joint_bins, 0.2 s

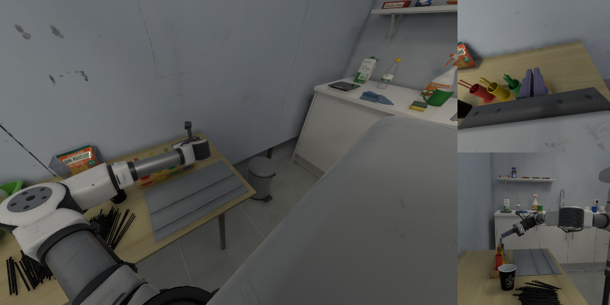R joints -24 98 95 117 151 86 83, 804 -259 152, 91 -5 -42, -6 -100 0, 3. Torso joints 520. Base. Camera 234 -56 571, 58 -50 -64, -66 -75 0

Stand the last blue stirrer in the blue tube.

128 128 128 128 129 128 128 30 128 128 128 128
